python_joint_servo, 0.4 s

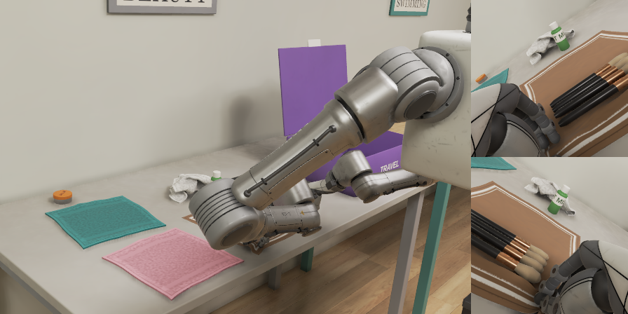R joints 20 36 -69 115 -8 -75 83, 486 -95 15, 5 8 -100, 100 -1 5, 0, tips 20 56 130, 28 59 136, 7 52 132, -11 51 131. L joints 30 44 -84 117 -11 -73 100, 482 117 16, 11 -8 -99, -99 0 -11, 15, tips 16 -37 133, 24 -67 135, 6 -70 135, -11 -67 131. Torso joints 827. Base. Camera -357 1099 667, 66 -69 -31, -71 -71 7
right.servo_j([0.352, 0.622, -1.206, 2.015, -0.144, -1.310, 1.455])
right.gripper.move(0.000)
right.move_thumb(0.020, 0.056, 0.130)
right.move_index(0.028, 0.059, 0.136)
right.move_middle(0.007, 0.052, 0.132)
right.move_ring(-0.011, 0.051, 0.131)
left.servo_j([0.529, 0.775, -1.473, 2.045, -0.196, -1.268, 1.741])
left.gripper.move(0.015)
left.move_thumb(0.016, -0.037, 0.133)
left.move_index(0.024, -0.067, 0.135)
left.move_middle(0.006, -0.070, 0.135)
left.move_ring(-0.011, -0.067, 0.131)
torso.move(0.827)
base.move(0.000, 0.000, 0.000)

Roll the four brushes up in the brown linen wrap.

right.servo_j([0.352, 0.621, -1.206, 2.014, -0.143, -1.310, 1.455])
right.move_thumb(0.020, 0.070, 0.122)
right.move_index(0.021, 0.040, 0.128)
right.move_middle(0.006, 0.051, 0.132)
left.servo_j([0.527, 0.773, -1.474, 2.036, -0.202, -1.262, 1.743])
left.gripper.move(0.000)
left.move_thumb(0.018, -0.058, 0.125)
left.move_index(0.023, -0.054, 0.130)
left.move_middle(0.006, -0.061, 0.132)
left.move_ring(-0.011, -0.062, 0.131)
